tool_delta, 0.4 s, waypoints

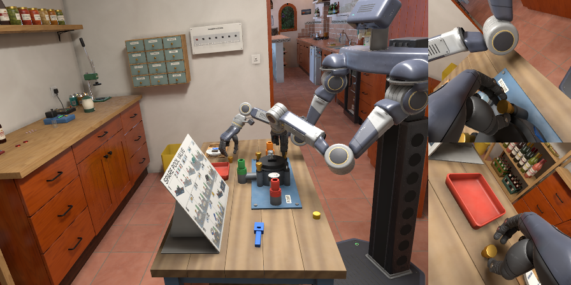R 22 611 1497, -1 100 0, -92 0 -39, 35, tips 15 22 124, 24 71 125, 6 72 126, -10 40 66, -22 39 59. L 260 550 1310, 1 100 0, -24 0 -97, 21, tips 15 -27 124, 24 -64 126, 6 -62 126, -10 -40 66, -22 -39 60. Base. Camera 659, -3 34 94, 100 10 0

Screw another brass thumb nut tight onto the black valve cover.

R500500500t499500501i501500500m500500500r500500500l501500500 L500501500499500570480t503466486i497521492m499514492r500500495l501499495 B500500500
